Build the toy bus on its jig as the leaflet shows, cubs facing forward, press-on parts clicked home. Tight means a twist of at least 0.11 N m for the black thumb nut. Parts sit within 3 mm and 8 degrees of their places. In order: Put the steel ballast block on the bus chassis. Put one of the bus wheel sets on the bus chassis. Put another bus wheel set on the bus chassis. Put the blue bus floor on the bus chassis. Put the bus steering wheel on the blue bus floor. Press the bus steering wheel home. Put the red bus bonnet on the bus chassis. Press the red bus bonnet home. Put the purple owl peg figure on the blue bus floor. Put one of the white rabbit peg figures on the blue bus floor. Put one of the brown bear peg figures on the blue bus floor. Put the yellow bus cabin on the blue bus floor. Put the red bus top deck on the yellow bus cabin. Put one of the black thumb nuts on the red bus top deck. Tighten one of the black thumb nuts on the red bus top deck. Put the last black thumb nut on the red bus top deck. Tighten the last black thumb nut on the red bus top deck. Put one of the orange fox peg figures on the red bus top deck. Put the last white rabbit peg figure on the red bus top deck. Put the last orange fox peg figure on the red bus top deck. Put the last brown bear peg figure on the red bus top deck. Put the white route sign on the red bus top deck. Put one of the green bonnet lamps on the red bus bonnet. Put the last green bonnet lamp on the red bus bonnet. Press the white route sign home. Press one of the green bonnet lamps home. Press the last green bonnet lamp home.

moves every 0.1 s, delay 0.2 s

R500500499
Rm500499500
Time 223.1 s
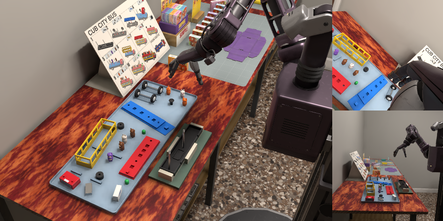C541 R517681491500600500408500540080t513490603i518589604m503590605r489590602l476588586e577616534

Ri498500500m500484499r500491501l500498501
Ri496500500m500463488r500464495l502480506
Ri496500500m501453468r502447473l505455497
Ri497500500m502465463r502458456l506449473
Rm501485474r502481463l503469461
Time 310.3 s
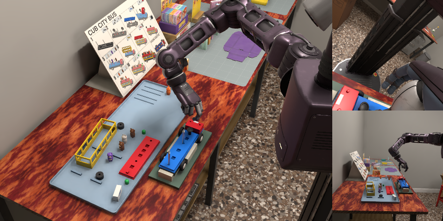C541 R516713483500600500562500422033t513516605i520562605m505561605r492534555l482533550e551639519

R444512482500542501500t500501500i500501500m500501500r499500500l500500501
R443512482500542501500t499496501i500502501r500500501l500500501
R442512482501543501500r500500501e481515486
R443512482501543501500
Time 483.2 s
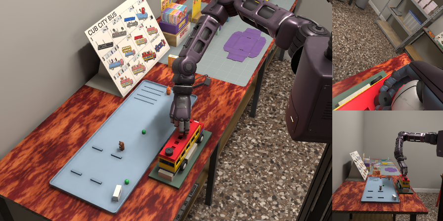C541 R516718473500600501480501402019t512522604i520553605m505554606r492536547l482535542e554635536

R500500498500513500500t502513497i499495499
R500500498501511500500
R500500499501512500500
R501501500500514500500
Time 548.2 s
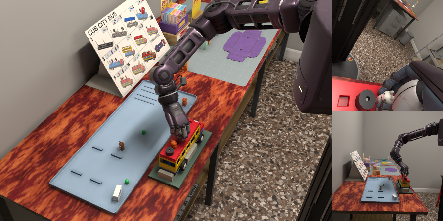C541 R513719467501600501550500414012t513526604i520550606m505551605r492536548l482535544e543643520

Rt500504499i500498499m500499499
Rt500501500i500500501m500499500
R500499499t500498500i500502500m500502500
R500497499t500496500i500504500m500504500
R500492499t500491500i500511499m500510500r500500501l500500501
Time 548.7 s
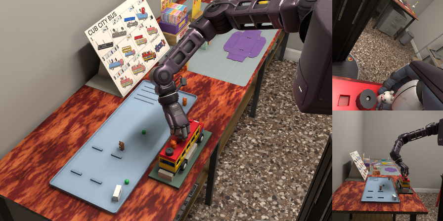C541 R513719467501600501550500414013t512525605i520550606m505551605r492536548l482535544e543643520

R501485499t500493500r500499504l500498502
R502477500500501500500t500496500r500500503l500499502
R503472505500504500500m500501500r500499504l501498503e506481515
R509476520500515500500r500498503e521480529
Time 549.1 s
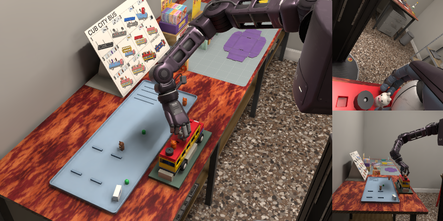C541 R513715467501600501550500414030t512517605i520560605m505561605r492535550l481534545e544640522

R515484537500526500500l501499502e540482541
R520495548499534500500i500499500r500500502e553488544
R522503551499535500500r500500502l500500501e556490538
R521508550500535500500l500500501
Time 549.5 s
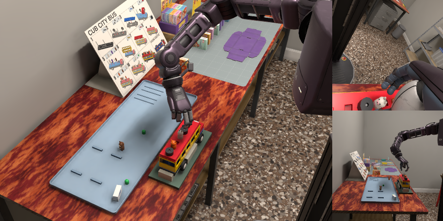C541 R516707474501600501534500406031t512517605i520562605m505561605r492534554l482532548e551634531

R520509549500535500500l500500501
R518509544500532500500
R515507536500526500500l500501501
R509504521501516500500
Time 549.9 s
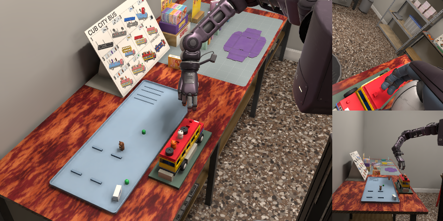C541 R525710497501600499481499402031t512517605i520561605m505561605r492534556l482532549e578630545

hold
R500500500
hold
hold
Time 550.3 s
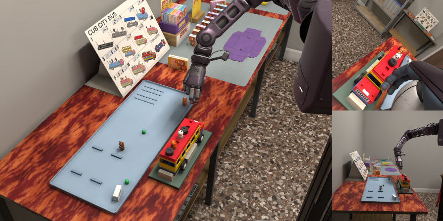C541 R528712505501600499462500408031t512517605i520561605m505561605r492534556l482533550e583628547

B502503500
B508511500
B517522500
B526533500
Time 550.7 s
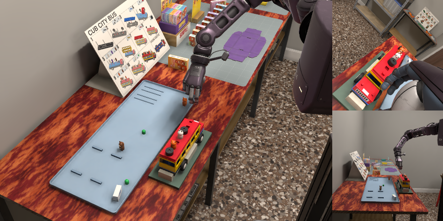C541 R528712504501600499462500407031t512517605i520561605m505561605r492534556l482533550e582628546

B533542500
B538549500
B539551499
B537549499
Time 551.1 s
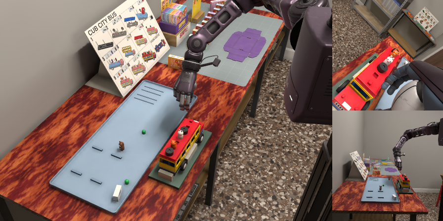C541 R515711491501600500462500407031t512517605i520561605m505561605r492534556l482533550e567628531

B534545500
B529537500
B522528500
B513517500
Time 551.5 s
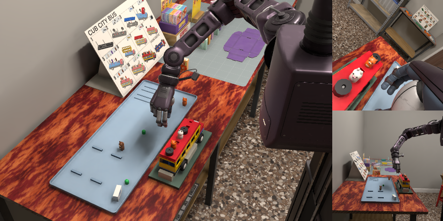C541 R498712473501600500462500407031t512517605i520561605m505561605r492534556l482533550e552628514

hold
hold
hold
hold
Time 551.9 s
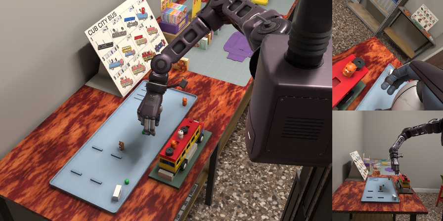C541 R492712467501600500462500407031t512517605i520561605m505561605r492534556l482533550e548628510

hold
hold
hold
hold
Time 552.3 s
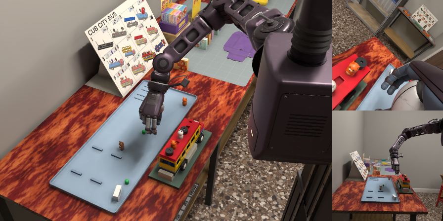C541 R493712468501600500462500407031t512517605i520561605m505561605r492534556l482533550e548628510

hold
Re503504500
Re506507500
Re508512499
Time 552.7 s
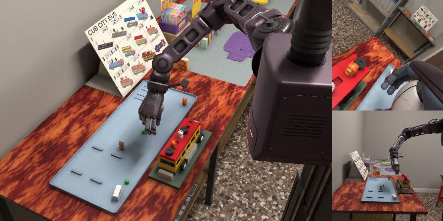C541 R493712468501600500462500407031t512517605i520561605m505561605r492534556l482533550e548628510

Re509512499
Re509511499
Re507513498
Re509513498
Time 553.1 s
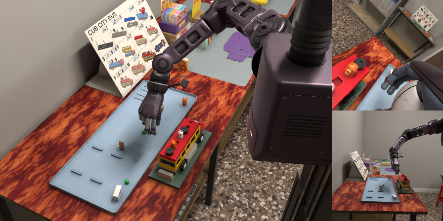C541 R493712467501600500462500407031t512517605i520561605m505561605r492534556l482533550e551632510

Re509515497
Re509514497
Re509515496
R499499498e509517495
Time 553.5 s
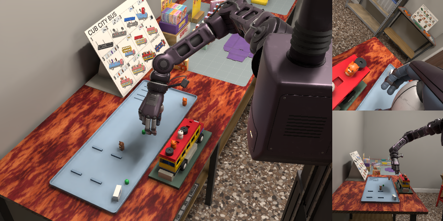C541 R493712467501600500462500407031t512517605i520561605m505561605r492534556l482533550e555639508

Re510521493
Re511523492
Re511524490
Re511527487
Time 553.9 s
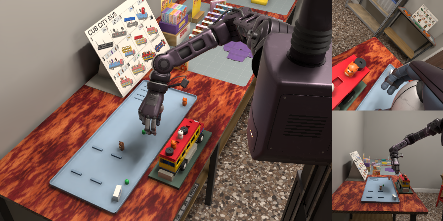C541 R493712467501600499462500407031t512517605i520561605m505561605r492534556l482533550e559646506

Re511530484
Re510533481
Re506525484
R500500499
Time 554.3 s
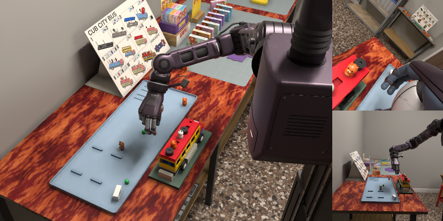C541 R493711467501600499462500407031t512517605i520561605m505561605r492534556l482533550e563658500

hold
hold
hold
R506503514500510500500
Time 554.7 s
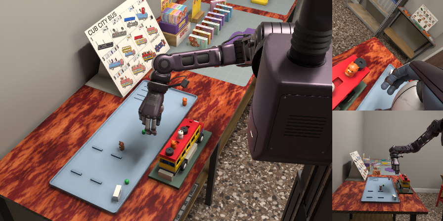C541 R493712467501600500462500407031t512517605i520561605m505561605r492534556l482533550e564661498

R512507530500522500500
R519510546500532500500
R521512552501537500500e542489500
R522513555501539500500
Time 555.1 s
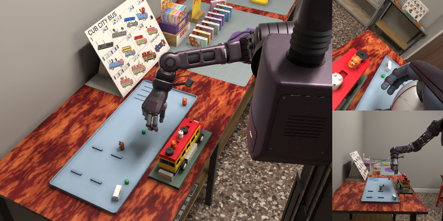C541 R497714477501600499441500419031t512517605i520561605m505561605r492534556l482533550e573657500

R522513555501540500500
R522513556501540500500
R522513556501540500500
R522514556501540500500
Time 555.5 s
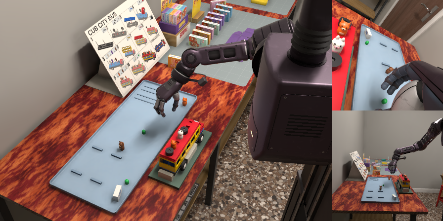C541 R504718497500600499411500455031t512517605i520561605m505561605r492534556l482533550e584655498

R522514556501540500500
R522515555501540500500
R521516553501539500500
R517520545501533500500
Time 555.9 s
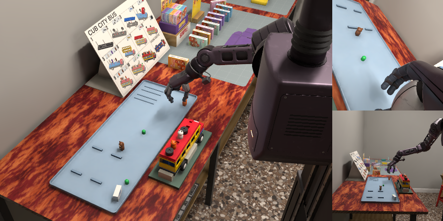C541 R513724519500600499400500507031t512517605i520561605m505561605r492534556l482533550e593657493

R512521534501525500500
R506515518500514500500
R502507506500506499500
hold
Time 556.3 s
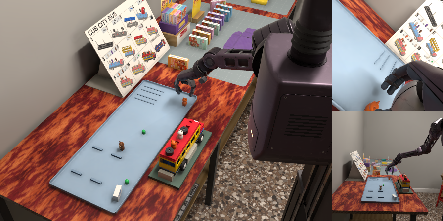C541 R520732537499600499412500548031t512517605i520561605m505561605r492534556l482533550e591664489

hold
hold
hold
hold
R498500499
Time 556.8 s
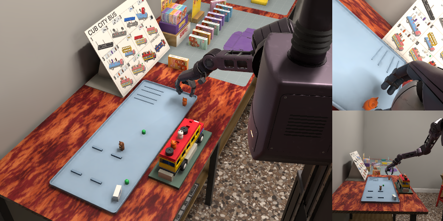C541 R520732537500600500413500549031t512517605i520561605m505561605r492534556l482533550e590665489

hold
hold
hold
R500512499501499501500
R500523499
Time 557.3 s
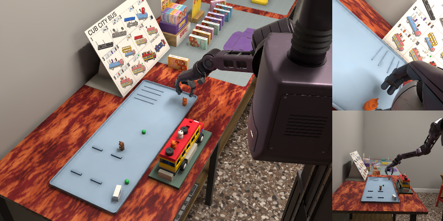C541 R520732537500600500413500549031t512517605i520561605m505561605r492534556l482533550e590665489

R500527499
R499519499500499500500
R499511499
hold
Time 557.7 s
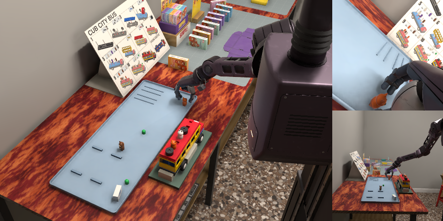C541 R520741537499600500412499547031t512517605i520561605m505561605r492534556l482533550e586668487

hold
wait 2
Rt500506500i500496500m500496500
hold
Rt500505500i500495500m500496500
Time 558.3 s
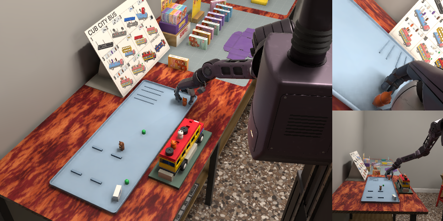C541 R520742537499600500412499547030t512517605i520560605m505561605r492534556l482533550e585668487

Rt500505500i500495500m500496500
Rt500504500i500495500m500496500
Rt500505500i500495500m500496500
Rt500505500i500495500m500496500
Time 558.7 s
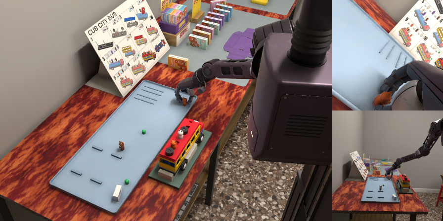C541 R520742537499600500412499547018t512524605i520554605m505555605r492534556l482533550e585668487

Rt501500500i499500500m500496500
Rm500495500
Rt501505499i499497499m500499500
Rt500511497i499494499m500499499r500500498l500500499
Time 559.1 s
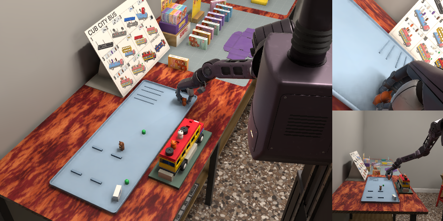C541 R520742537499600500412499547013t512525605i520552606m505551605r492534556l482533550e585668487

Rt500510498i500495499m500500499l500500498
R500498498t500508498r500500497
R500488497m500498499l501500498
R500476494r500500498l501500498
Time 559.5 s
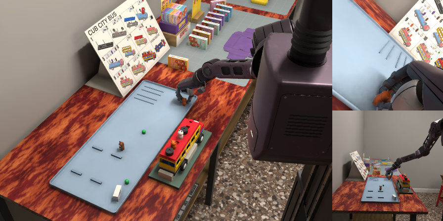C541 R520742537499600500412499547011t512527605i520552606m506551605r492534554l482533549e586668487

R499464482500499500500
R499459467
R499462453500498499500t502507498i499494498m499497499r500501499l500501499
R499469446500498499500t502508498r500501498e525506477
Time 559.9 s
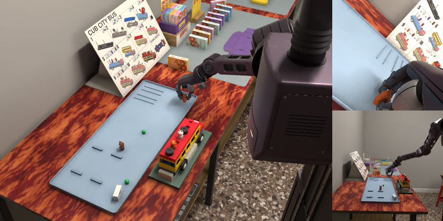C541 R520732533499600500411499546011t511527605i521552606m506551605r492533552l482533547e594665486

R498476441500497500500t503509497i498494498l500500498
R498479440r500501498l500500498
R498480440499497500500t502509498
R498481440499497499500i499493498l500501499
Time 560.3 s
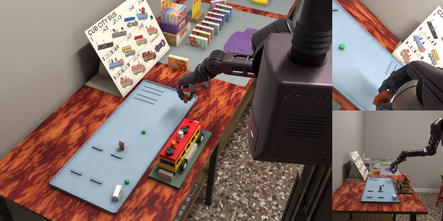C541 R520721515500600501410499544011t512527605i521552606m505550605r492534550l482534546e602667479

R498482440499497499500
R498484442
R498497456499498500500
R498509474
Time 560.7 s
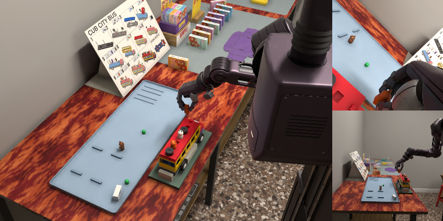C541 R519712489500600501409500541011t512528605i520552606m505550605r492535549l482535544e607672466

R499511489
hold
R499501499
hold
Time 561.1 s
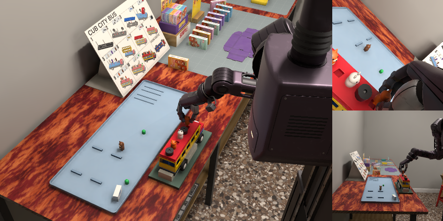C541 R519714479500600500408500540011t512528605i520552606m505550605r492535549l482535544e607674462

hold
R500503499500501501500
R501505500499502502500
R501507499499502502500
R500506499499502502500
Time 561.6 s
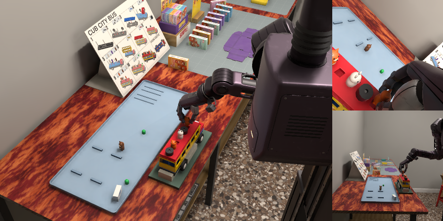C541 R519715479499600500409499540011t512528605i520552606m505550605r492535549l482535544e608674461

R500507499
R500507500
R499506499
hold
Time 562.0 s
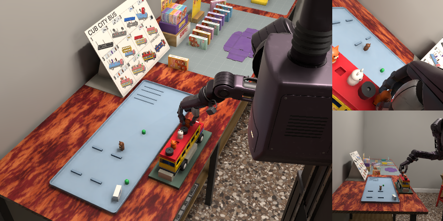C541 R520718479497600498410498543011t512528605i520552606m505550605r492535549l482535544e608674459

R499501499
hold
hold
R499500499t501504499i499496499m500499500
Rt500501500i500499500m500500501
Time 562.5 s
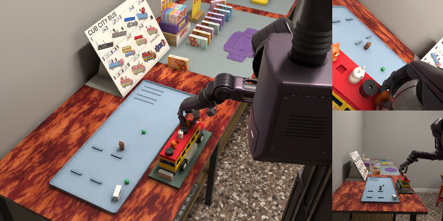C541 R520718480497600498410498543012t512527605i520552606m505550605r492535549l482535544e608674459

R499499499t500498500i500502500m500502500
R499498499t500496500i500504500m500504500
R499493499t501489499i500510499m500511499r500500502l500500501
R498485499t501491499m500509500r500498503l500499503
R494472499500501500500t501495499i500505499r500498503
R487464499500503500500t500499500i499501500r500498503l500500503
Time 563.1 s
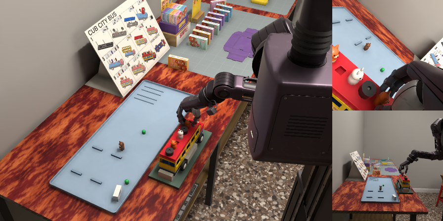C541 R520717479497600498410498543025t512520605i521559605m505558605r492535550l482535544e608674459

R471474498501507499500m501500500r500500502l500499503
R456491497501512499500r500501503l500499503
R448509497500514499500
R447519497500514499500
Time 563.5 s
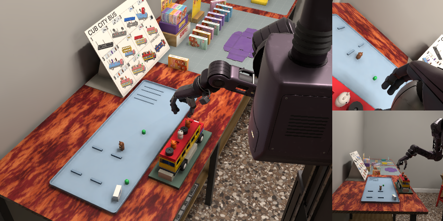C541 R510706479497600499414498550031t512517604i520561605m505561605r492533554l482533549e596680463

R450525496501514499500e446518490
R451526496501514499500e448514489
R451526497501514500500
R451526497500513500500
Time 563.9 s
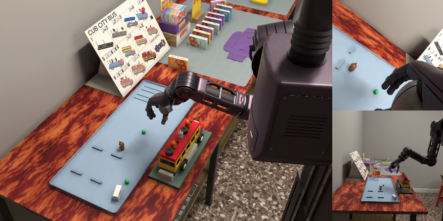C541 R490715478499600500425499566031t512517605i520561605m506561605r492534555l482533550e573689458

R450527496500513500500
R453528496500513499500
R462529497501511500500
R473527498501508500500
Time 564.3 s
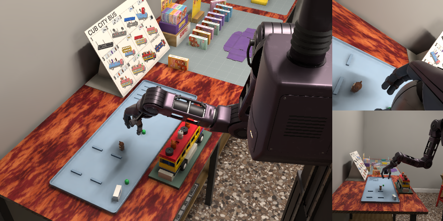C541 R471725477500600500439500579031t512517605i520561605m506561605r492534555l482533550e552691450

R486518499
R495507499
hold
R501500499
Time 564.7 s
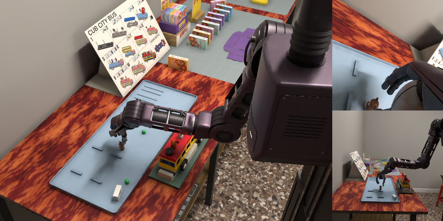C541 R463733477501600501444500583031t512517605i520561605m506561605r492534555l482533550e544690447

hold
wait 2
R502500500
hold
hold
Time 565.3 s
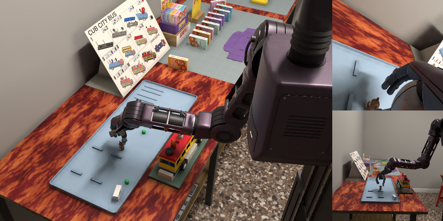C541 R463733477500600501444500583031t512517605i520561605m506561605r492534555l482533550e544690447

hold
R501512499499501500500
R501523498
R501526498e499499505
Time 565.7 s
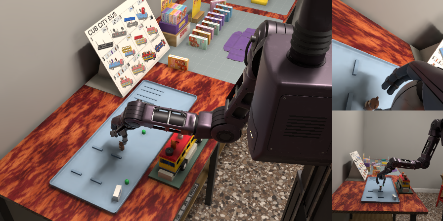C541 R463733477500600501444500583031t512517605i520561605m506561605r492534555l482533550e544690447

R500519498e499498511
R500510500e500498510
Re500499504
R500500499
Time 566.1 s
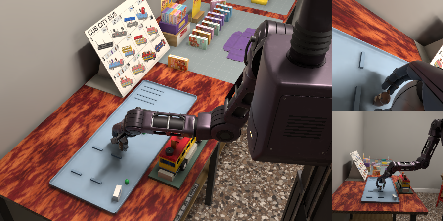C541 R464742477500600500445501584031t512517605i520561605m506561605r492534555l482533550e544690449

hold
hold
Rt500505500i500495500m500495500
hold
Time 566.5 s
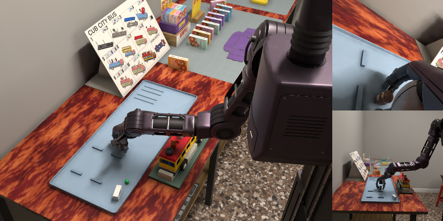C541 R464743477500600500445500584031t512517605i520561605m506561605r492534555l482533550e544689450

Rt500505500i500495500m500495500
Rt500505500i500495500m500495500
Rt500504500i500495500m500495500
Rt500504500i500495500m500495500
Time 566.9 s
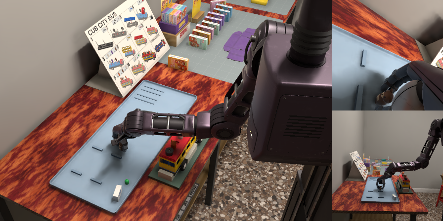C541 R463743477500600500445500583019t513523605i520555605m506555605r492534555l482533550e544689450

Rt500504500i500495500m500495500
Rt500500499i500495500m500499500
Rt500503499i500499499m500499499
Rt501509498i500498499m499497499r500500499l501500499
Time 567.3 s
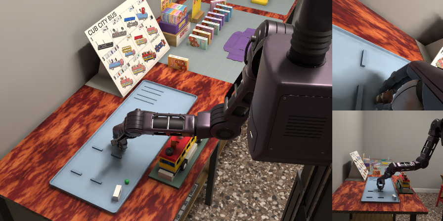C541 R463743477500600500445500583013t513525605i520550606m506550606r492534555l482533550e544689450

R502494499500498500500t501510498m499497499r500500497l501500498e504500507
R504485498500493500500i499497499e511499514
R509479497500483500500i499495499m500495498l500500498
R515477495500470500500r499500498l500500498
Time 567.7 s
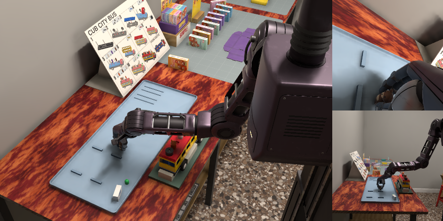C541 R464740477500600500442500581011t513527604i520551606m505551606r492534553l482533548e546689452

R520479493500460500500r499500498
R521481492500457500500
R521483491500456500500i499496498m500496498r500500498l500501498
R520483492500456500500
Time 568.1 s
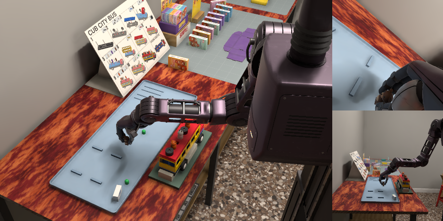C541 R471732475500600500412500547011t513527605i520551606m505550605r491534551l482533546e559686466

R521484492499456500500
R521485492499456500500
R521485492499456500500r500501499l500501499
R520486493499457500500
